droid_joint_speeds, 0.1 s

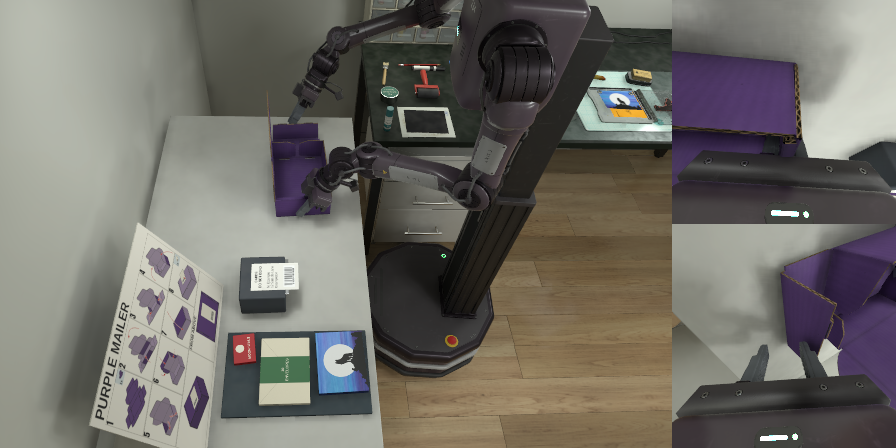R joints 13 38 -28 71 -42 -7 68, 535 -231 53, 45 48 -75, -15 87 47, 44. L joints -5 1 -30 81 32 -48 10, 478 100 21, 50 9 -86, -17 99 1, 9. Torso joints 920. Base. Camera 394 1023 1157, -1 -61 -79, -100 -5 5

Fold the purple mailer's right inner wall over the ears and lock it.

[-0.01, -0.15, 0.10, -0.03, -0.21, 0.31, 0.21, 0.60, 0.00, 0.00, 0.00, 0.00, 0.00, 0.00, 0.00, 0.93, 0.000, 0.000, 0.000, 0.00]
